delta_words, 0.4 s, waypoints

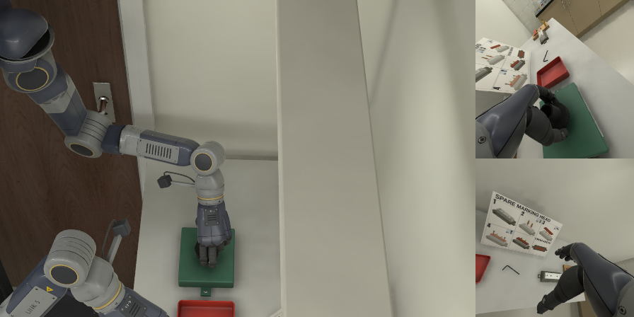R -120 1262 580, 0 100 0, 91 0 -42, 96, tips 15 -12 123, 21 106 124, 4 106 125, -13 107 122, -28 104 102. L -33 1613 966, 1 100 0, -11 0 99, 51, tips 17 -12 124, 24 -78 125, 6 -78 125, -10 -42 57, -22 -42 51. Base. Camera 1664, 2 79 61, 100 -2 0

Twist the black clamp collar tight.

R right 0 L right 1 away 1 cw 47 close 15t500469494i498514497m500514496r499499499l500500500 B500500500
